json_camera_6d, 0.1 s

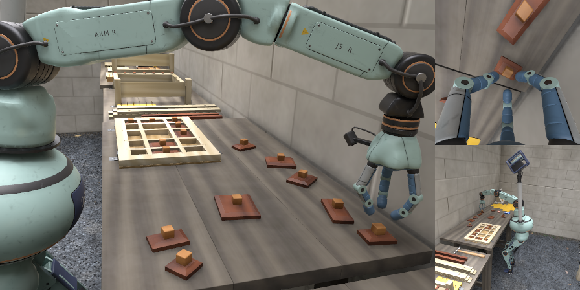R 316 119 695, -4 95 31, 99 -1 16, 34, tips 0 -25 146, 22 12 146, -21 12 146. Base. Camera 388, 4 -95 -32
{"arm": {"position": [0.316, 0.119, 0.695], "rotation": [-0.150, -0.313, 0.938, 0.988, -0.006, 0.156], "gripper": 0.034, "thumb": [0.000, -0.025, 0.146], "index": [0.022, 0.012, 0.146], "middle": [-0.021, 0.012, 0.146]}, "base": [0.000, 0.000, 0.000]}

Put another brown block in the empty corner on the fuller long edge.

{"arm": {"position": [0.314, 0.129, 0.700], "rotation": [-0.150, -0.312, 0.938, 0.988, -0.006, 0.155], "gripper": 0.034, "thumb": [0.000, -0.025, 0.146], "index": [0.022, 0.012, 0.146], "middle": [-0.022, 0.012, 0.146]}, "base": [0.000, 0.000, 0.000]}
